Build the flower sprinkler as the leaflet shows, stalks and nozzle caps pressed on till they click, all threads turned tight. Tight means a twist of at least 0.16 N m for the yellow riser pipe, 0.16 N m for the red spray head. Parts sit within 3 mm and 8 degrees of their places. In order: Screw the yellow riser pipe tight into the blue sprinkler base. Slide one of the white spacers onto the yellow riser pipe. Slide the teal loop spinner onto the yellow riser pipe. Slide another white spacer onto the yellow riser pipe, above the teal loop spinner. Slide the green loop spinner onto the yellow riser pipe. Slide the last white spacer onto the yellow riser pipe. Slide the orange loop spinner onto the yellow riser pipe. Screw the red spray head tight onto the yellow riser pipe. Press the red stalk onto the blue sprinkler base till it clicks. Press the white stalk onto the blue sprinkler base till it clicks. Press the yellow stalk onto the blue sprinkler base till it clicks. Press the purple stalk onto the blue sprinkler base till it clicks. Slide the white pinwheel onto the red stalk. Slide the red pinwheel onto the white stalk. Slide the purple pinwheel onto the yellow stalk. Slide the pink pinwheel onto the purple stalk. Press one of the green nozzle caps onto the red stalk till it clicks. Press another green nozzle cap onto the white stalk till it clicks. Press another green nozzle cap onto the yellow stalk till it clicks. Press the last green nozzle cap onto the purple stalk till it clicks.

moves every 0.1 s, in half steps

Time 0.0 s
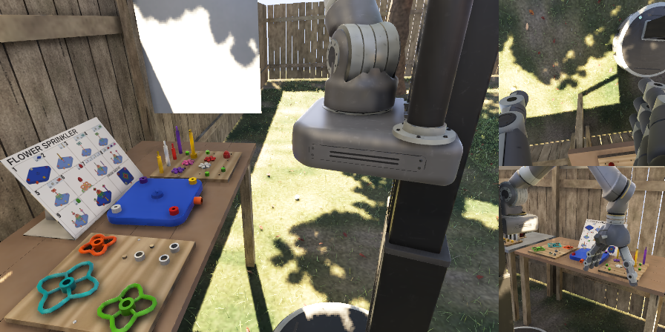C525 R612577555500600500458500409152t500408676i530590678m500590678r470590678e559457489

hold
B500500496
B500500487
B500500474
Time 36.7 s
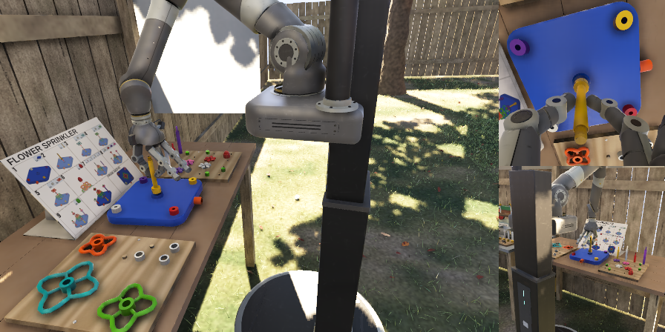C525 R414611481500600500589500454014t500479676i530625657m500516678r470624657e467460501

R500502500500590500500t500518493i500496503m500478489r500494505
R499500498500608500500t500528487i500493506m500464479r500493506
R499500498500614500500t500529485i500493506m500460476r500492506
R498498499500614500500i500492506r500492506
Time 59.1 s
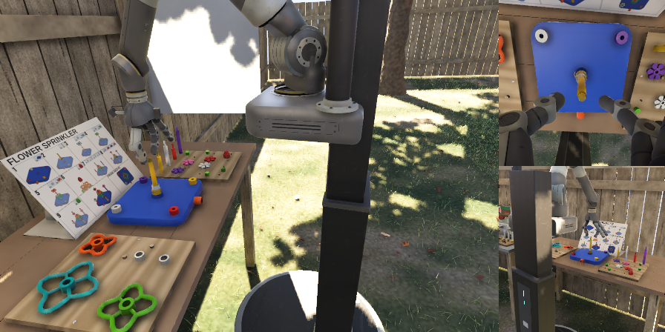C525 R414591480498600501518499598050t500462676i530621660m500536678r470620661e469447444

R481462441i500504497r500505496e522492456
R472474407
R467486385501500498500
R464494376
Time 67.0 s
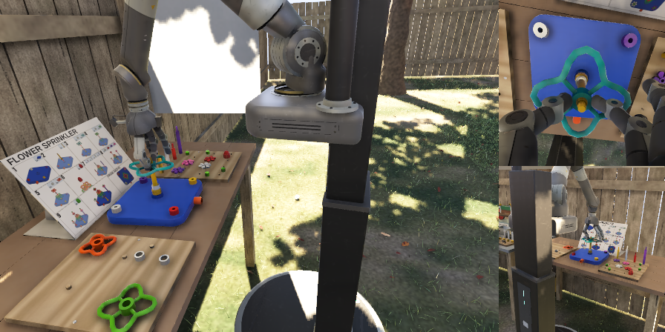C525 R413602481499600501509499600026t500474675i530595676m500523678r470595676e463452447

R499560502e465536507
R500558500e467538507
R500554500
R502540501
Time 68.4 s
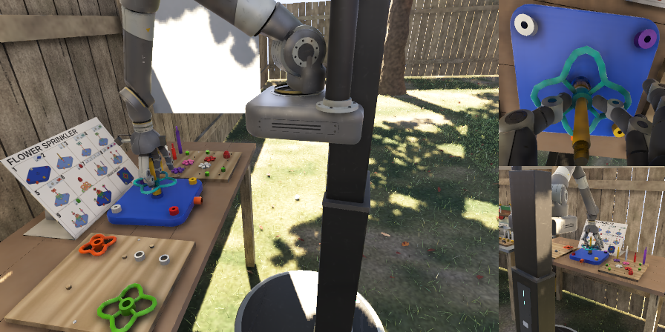C525 R414616481499600501509499600030t500473676i530595676m500526678r470595676e454462450

R500488500t500496500m500503500
R500468500t500492500i500514493m500508500r500514493
R500438500t500494500i500517491m500506500r500517491
R502414501i500517490r500517490
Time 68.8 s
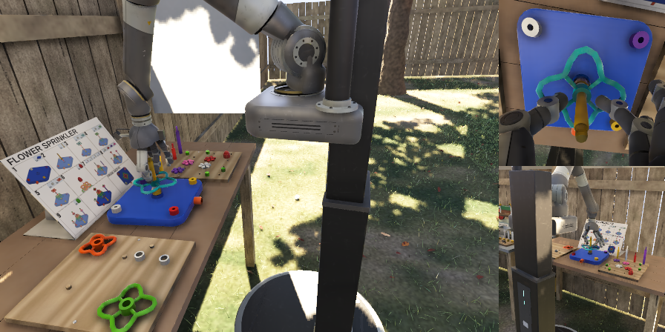C525 R413609481498600501510499600043t500466676i530606671m500532678r470606671e458457448

R500410500i500516489r500516489
R501420496i500513490r500513490
R503442474i500509493r500509493
R505460445499496498500i500505496
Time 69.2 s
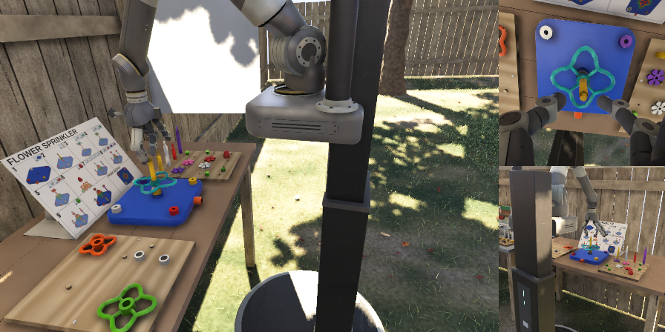C525 R414593480498600501510499600045t500465676i530621660m500533678r470621660e469447444

R508478411501492498500r500502498
R510490389501492498500
R512502375501492498500r500501499
R512512373500490500500i500501499r500504496
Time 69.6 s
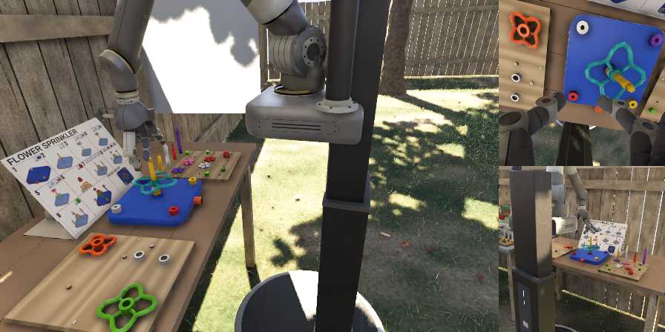C525 R416589455499600501504499600045t500465676i530624658m500533678r470622660e476444432

R514524375498490499500r500504496
R513532379498492499500
R510546382498492499500i500502498
R510560389500492500500r500503497
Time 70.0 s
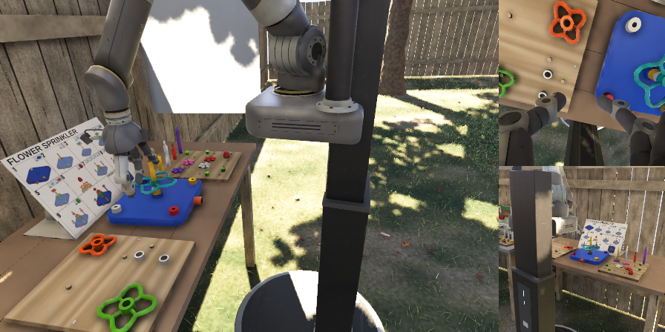C525 R418596428499600500497500600045t500464676i530623658m500533678r470622660e478449419

R511578399500492500500r500503497
R509590415498494499500
R505594443498496499500
R503590468r500503497
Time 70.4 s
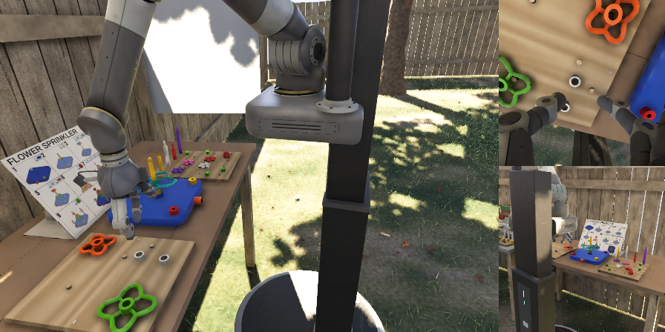C525 R421616409501600501492499600045t500464676i530623659m500533678r470621660e473463407

R502568484
R501540496
R499516502r500503497
hold
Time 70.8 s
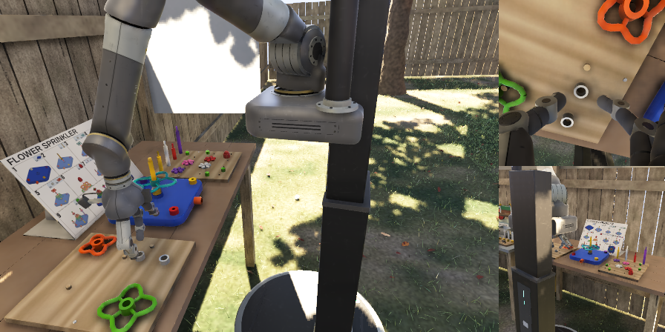C525 R421626407500600500492500600045t500464676i530623659m500533678r470619662e468470405

R499500502r500503497
Rr500503497
R499502502t500504500i500502498m500495500r500506494
R500514500t500505500
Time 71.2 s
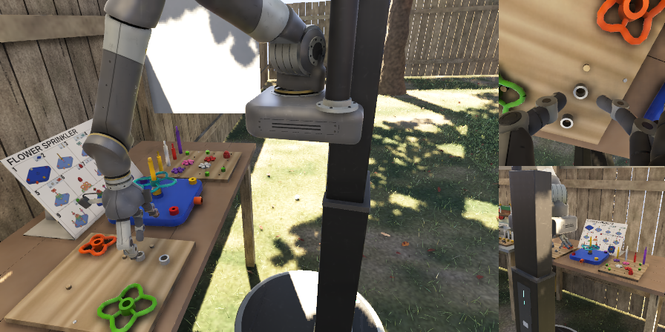C525 R421627407500600500492500600042t500466676i530622659m500531678r470618663e468470406

R500528500m500495500
R500532500t500505500m500495500
R500528500t500505500m500495500
R500520500m500495500
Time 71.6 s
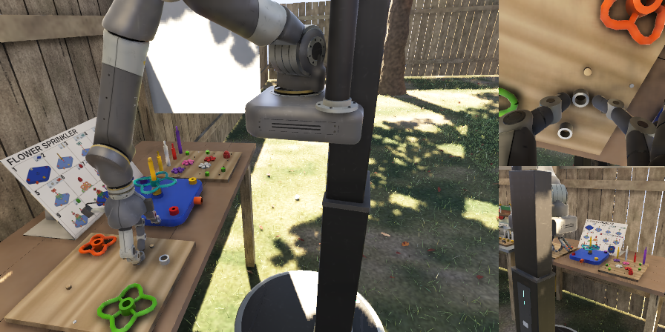C525 R421633407500600500492500600030t500472676i530622659m500525678r470619662e465475405

R500512500t500505500m500495500
Rt500504500m500495500
Rt500504500m500495500
Rt500505500m500495500
Rt500502500m500496499
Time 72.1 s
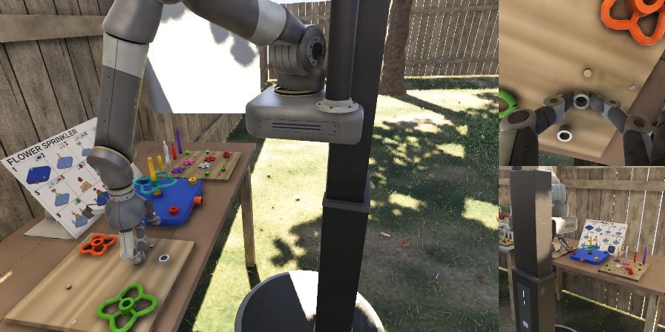C525 R421634407500600500492500600022t500475676i530622659m500521679r470619662e464476406

R502504501t500506498i500499500m500490496r500503497
Rt500510496i500496504m500483493r500499501
Rt500510496i500493506m500482493r500495504
Rt500511496i500493505r500494504
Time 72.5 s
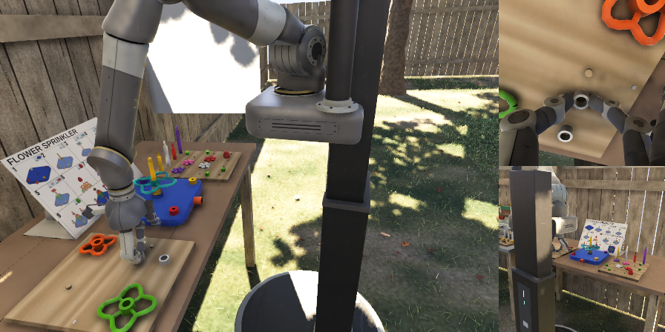C525 R421634407500600500492500600020t500476675i530616664m500519678r470615665e464476406

R501500502i500493505r500494504
R501488502i500493505r500494504
R501468502i500493505r500492505
R500436506
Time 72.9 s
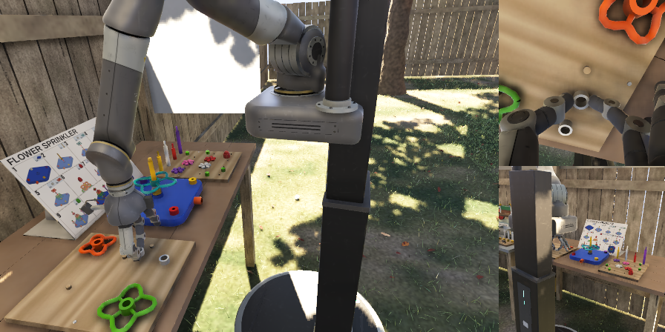C525 R421631407500600500492500600020t500476675i530609670m500519678r470608670e466474406

R498408516i500499501r500494503
R497392534i500501499r500496502
R493388554r500496502
R492394575r500495502
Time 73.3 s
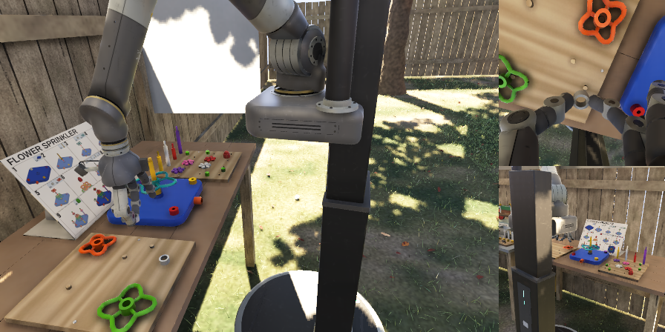C525 R420608414499600500492500600020t500476675i530604673m500519678r470601673e475457412

R491408591
R489424607499500498500r500496502
R488438617e506462562
R489452623
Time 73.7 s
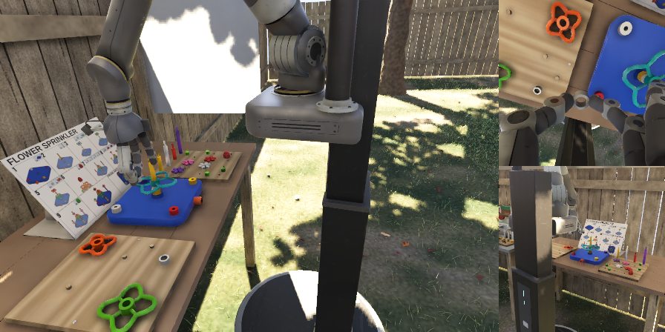C525 R418589440500600499492501600020t500476675i530603673m500519678r470596676e479445426

R488466625500500500500
R487478629
R487490629
R488504619
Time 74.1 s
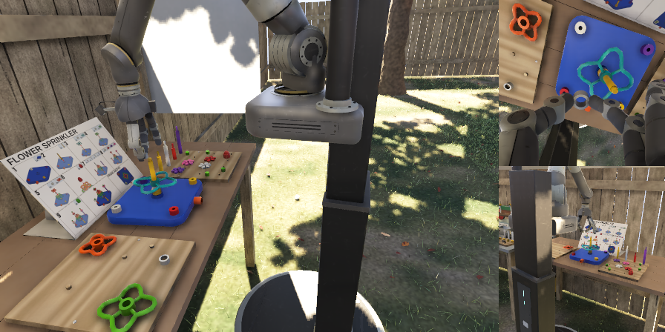C525 R415585469500600498492502600020t500476675i530603673m500519678r470596676e476442440

R489516599
R493522564500500500500
R497522534
R501514513
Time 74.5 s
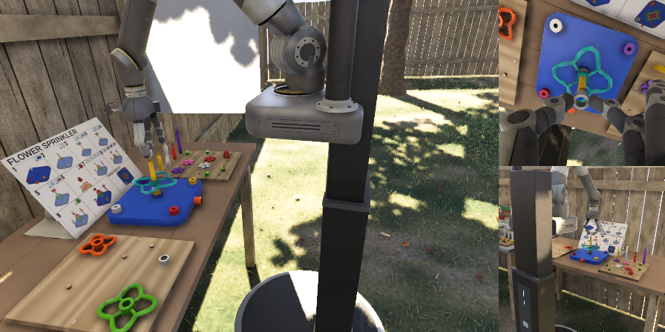C525 R414590481500600498492502600020t500476675i530603673m500519678r470596676e469446449

hold
hold
hold
R500504500504500501500
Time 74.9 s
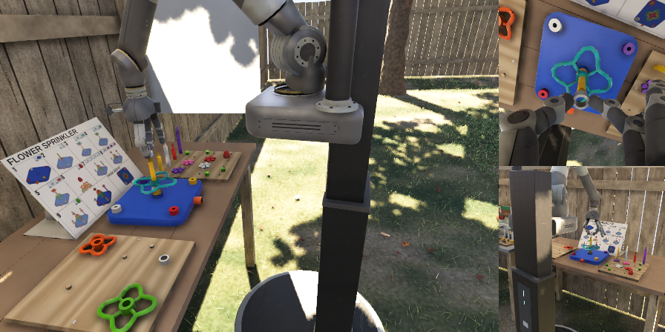C525 R414590481500600498492502600020t500476675i530603673m500519678r470596676e469446449

R499508498506500502500
R501514498
R500520500502500501500
R500522500
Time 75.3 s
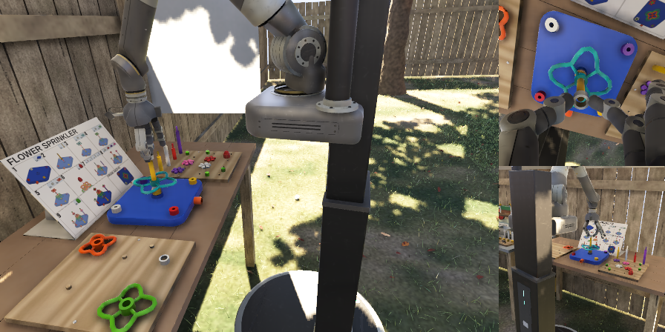C525 R414594481499600501492499600020t500476675i530603673m500519678r470596676e467448447

R500524500
R502540501
R500558500
R500568500
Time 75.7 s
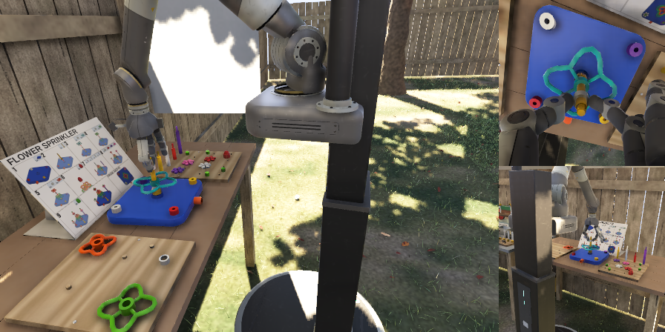C525 R414604481500600501492499600020t500476675i530603673m500519678r470596676e462453448

R500562500
R500542500
R502522501
R502508501
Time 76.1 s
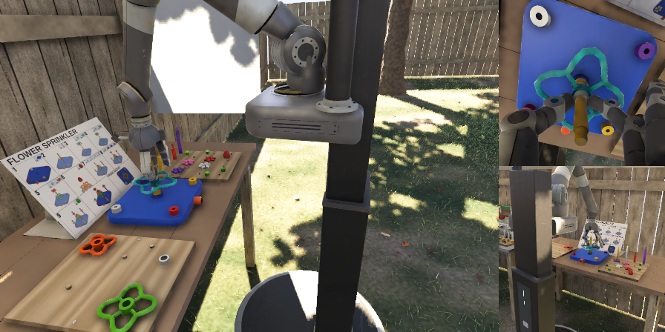C525 R414612481499600501492499600020t500476675i530603673m500519678r470596676e457459450

R500502500
hold
hold
Rt500508497i500504498m500487495r500499500
R500502500t500503499i500501499m500496499
